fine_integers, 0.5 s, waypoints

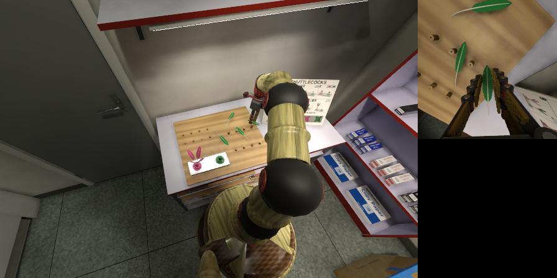R 541 -325 90, -7 2 -100, 57 -82 -5, 22. Camera 41 163 898, 49 -18 -85, -35 -94 0
54110,-32529,8954,-29590,-9371,896,2215

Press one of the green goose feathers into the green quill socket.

49690,-25493,12826,-21991,-18713,3860,1658
